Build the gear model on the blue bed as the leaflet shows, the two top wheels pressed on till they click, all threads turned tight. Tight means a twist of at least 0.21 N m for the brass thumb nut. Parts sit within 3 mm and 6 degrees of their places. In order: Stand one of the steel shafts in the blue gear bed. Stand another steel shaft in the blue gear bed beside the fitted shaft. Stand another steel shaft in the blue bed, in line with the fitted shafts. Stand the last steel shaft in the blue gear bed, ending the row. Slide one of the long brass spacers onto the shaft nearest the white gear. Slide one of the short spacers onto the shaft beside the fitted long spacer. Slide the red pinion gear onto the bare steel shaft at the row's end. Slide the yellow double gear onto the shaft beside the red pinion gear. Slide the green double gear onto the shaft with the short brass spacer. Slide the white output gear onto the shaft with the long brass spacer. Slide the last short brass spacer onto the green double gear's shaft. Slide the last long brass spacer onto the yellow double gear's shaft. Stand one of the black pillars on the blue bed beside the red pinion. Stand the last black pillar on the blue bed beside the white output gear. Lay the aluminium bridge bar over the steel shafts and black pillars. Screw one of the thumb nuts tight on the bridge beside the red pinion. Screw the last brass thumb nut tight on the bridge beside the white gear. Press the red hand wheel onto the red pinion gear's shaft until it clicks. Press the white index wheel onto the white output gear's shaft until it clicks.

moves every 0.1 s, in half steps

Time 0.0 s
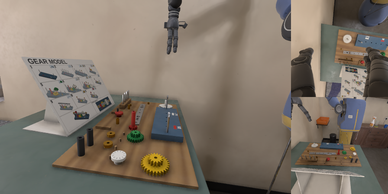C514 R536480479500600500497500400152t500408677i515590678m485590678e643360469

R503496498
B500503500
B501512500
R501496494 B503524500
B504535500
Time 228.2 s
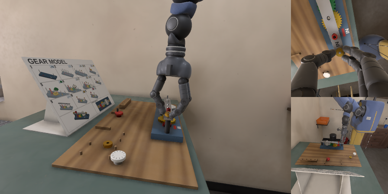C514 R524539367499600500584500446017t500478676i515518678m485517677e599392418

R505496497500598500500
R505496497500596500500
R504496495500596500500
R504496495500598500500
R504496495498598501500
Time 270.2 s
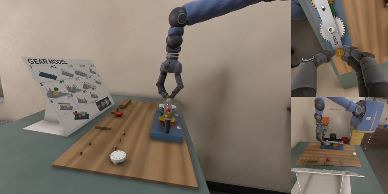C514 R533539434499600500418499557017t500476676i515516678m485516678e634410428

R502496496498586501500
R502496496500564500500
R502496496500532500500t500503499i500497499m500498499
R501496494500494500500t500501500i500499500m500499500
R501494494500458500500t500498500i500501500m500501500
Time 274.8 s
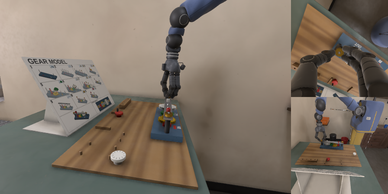C514 R533539434499600500530500405018t500476676i515517678m485516677e623387417

R502496496498604501500
R502496496497602500500m500499500
R503498498499602498500
R502498496499600498500e511538519
R502498496500598500500t500507498
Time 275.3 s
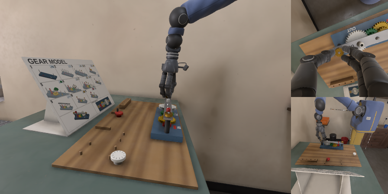C514 R533539434499600500441499419018t500476677i515516678m485515677e628396422

R502496496500598500500i500497499
R502498496497598500500
R502498496497598500500m500499500
R502498496500598500500e508534514
R502498496500598500500
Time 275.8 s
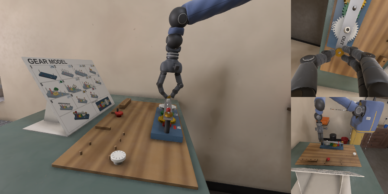C514 R533539434499600500400499497018t500476676i515517678m485516678e632405426

R502496496498598501500
R502498496498598501500
R500498497499598498500
R500498497499596498500t500507498i500496499m500495499
R500498497500576500500e501520509
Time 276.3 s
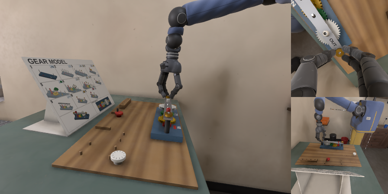C514 R533539434500600500435500576017t500477676i515516678m485517678e635413429

R500496497500550500500t500505498i500497499m500496499
R502498496500512500500t500502499i500499499m500499499
R502498499500478500500t500499500i500501500m500501500
R502498499500442500500t500497500i500502500m500502500
R500498497501416502500t500496500i500503500m500503500
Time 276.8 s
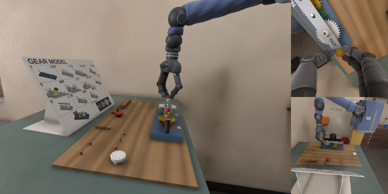C514 R533539434500600500424500565021t500475676i515518678m485519678e635412429

R502496496501404502500i500503500m500503500
R503496498500402500500e486474490
R502496499500402500500t500501500i500504500m500504500
R502496499501402502500m500503500
R503496498501402502500i500503500
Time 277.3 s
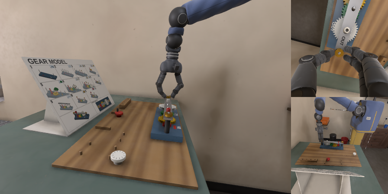C514 R533539434499600500402499480027t500474676i515523678m485523678e632405426

R503496498502402499500
R502496499502402499500e479472488
R500498497500402500500
R500496497501402502500
R502494499501402502500
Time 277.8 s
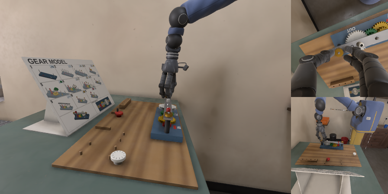C514 R533539434500600500456500410027t500474676i515524678m485524678e628396422

R503496498500400500500t500501500e477470485
R502496499500398500500
R500498497501398502500
R500496497501398502500
R503496498501398502500
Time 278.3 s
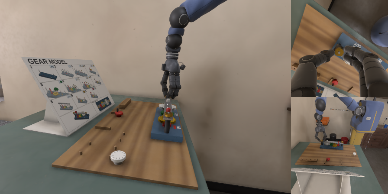C514 R533539434500600500547500412027t500474677i515524678m485524678e622387417

R503496498500396500500e467468482
R500496497500396500500
R500496497503398500500t500501500
R503498498501398502500
R503496498501398502500e467474477
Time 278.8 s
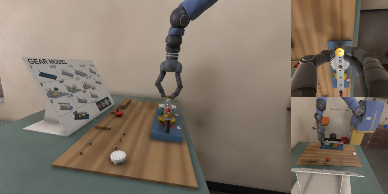C514 R533539434500600500599500487026t500475677i515524678m485524678e614378411

R502496499500410500500t500505500i500496500m500495500
R502496499500436500500
R502496499501462502500t500505500i500496500m500495500
R503496498501484502500t500499500i500495500m500495500
R503496498500496500500i500500501m500495500
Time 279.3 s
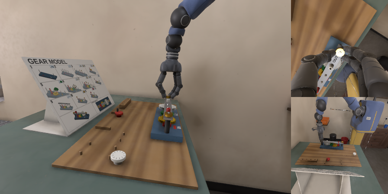C514 R533539434499600500596500530020t500477677i515520678m485518678e609373407

Ri500501500m500494500
Rt500502499i500499499m500499499
R500498497500508500500t500506499i500496499m500498499
R502496499500522500500t500506498i500495499
R502496499500544500500m500496499
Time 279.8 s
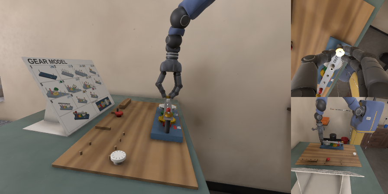C514 R533539434500600500598500519018t500477677i515519678m485517678e610374407

R503496498500574500500t500505498
R503496498500594500500m500496498e528536529
R503496498500602500500t500507498i500496498m500496498
R503496498500604500500i500495498
R502498496500602500500t500508497e523540528
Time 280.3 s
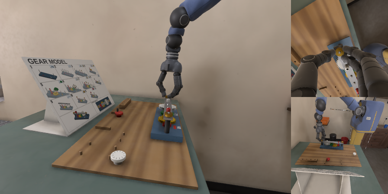C514 R533539434499600500577500436017t500477677i515518678m485515677e618382414

R503496498500602500500
R502496496500602500500
R502496496498602501500
R502496496497602500500e516538523
R502496496499602498500
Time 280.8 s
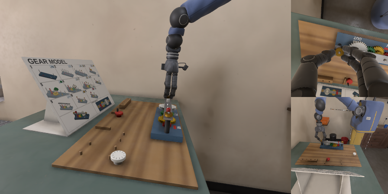C514 R533539434499600500493500400017t500477677i515518678m485515677e625391420

R502496496499602498500
R504496495500602500500
R504496495498602501500
R502496496498600501500
R502496496499598498500e507536517
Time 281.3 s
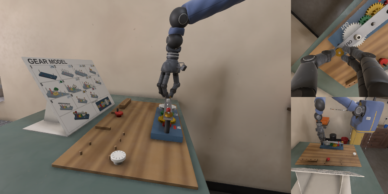C514 R533539434499600500416499446017t500477677i515517677m485516677e631400424

R501496494499598498500
R501496494500598500500
R501496494498598501500
R501498494498598501500
R500498497498596501500e504530512
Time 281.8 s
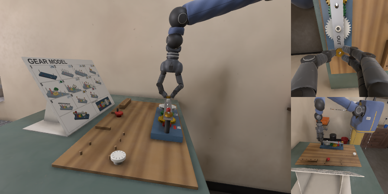C514 R533539434499600500406499534017t500478676i515517677m485517678e634409428

R500498497500596500500
R500498497500594500500
R500498497498574501500
R500496497498546501500t500505499i500498500
R500496497500508500500t500502500i500499500m500498500
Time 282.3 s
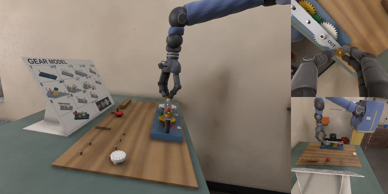C514 R533539434499600500444500583017t500478676i515517678m485517678e636414429

R500498497502474499500t500499500i500501500m500501500
R500498497502438499500t500498500i500502500m500502500
R500498497500412500500t500497500i500503500m500504500e490478493
R502496499500400500500
R502496499501398502500
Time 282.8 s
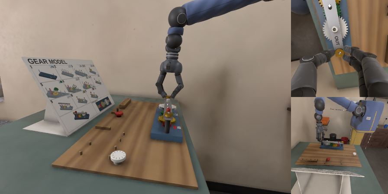C514 R533539434500600500404500529024t500475677i515520678m485521678e633409428

R500496497501398502500i500503500m500503500
R502496499500400500500t500501500
R502496499500400500500
R502498499501400502500i500500501m500499500e482472488
R503496498501416502500t500501500i500496500m500495500
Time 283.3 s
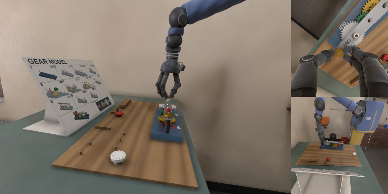C514 R533539434500600500419499441026t500474677i515523678m485523678e631401425

R503496498500440500500i500495500
R502496499500466500500i500494500m500495500
Ri500495500m500495500
Ri500495500m500495500
Ri500494500m500494500
Rt500503499i500498499m500499499
